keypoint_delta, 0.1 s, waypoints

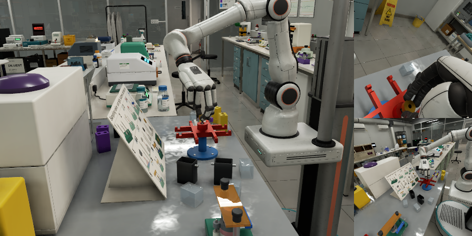R 86 362 1139, 1 100 0, 54 0 -84, 18, tips 22 45 176, 34 84 178, 9 84 178, -14 61 79, -31 60 72. Base. Camera 1374, -1 31 95, 100 2 0

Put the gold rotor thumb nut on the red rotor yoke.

R500506500508500489492500511t503524492i497486495m499490496r500500500l501499501 B500500500
